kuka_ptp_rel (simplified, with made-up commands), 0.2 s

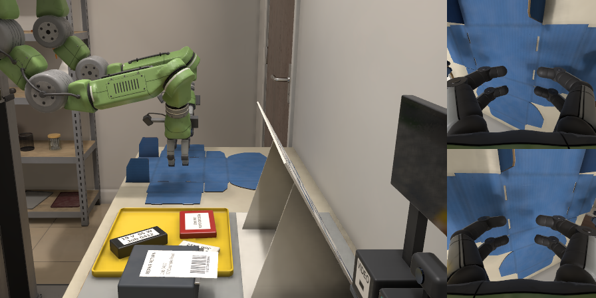R joints 1 -8 39 72 70 -129 -40, 482 -108 77, 0 40 -92, 0 92 40, 43, tips 18 -30 130, 18 29 130, -18 29 130, -18 -30 131. L joints 2 -8 39 73 71 -129 -39, 482 107 77, 0 -40 -92, -1 92 -40, 44, tips 18 30 130, 18 -30 131, -18 -30 131, -18 30 131. Torso joints 778. Base. Camera 574 -1304 456, 2 96 -29, 100 -2 1

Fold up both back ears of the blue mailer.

R: PTP_REL {A1 0.61, A2 8.18, A3 -3.51, A4 -6.21, A5 -5.64, A6 1.14, A7 -2.84}
R: GRIP(43.2)
L: PTP_REL {A1 0.33, A2 7.90, A3 -3.45, A4 -5.73, A5 -6.24, A6 1.41, A7 -2.95}
L: GRIP(44.1)
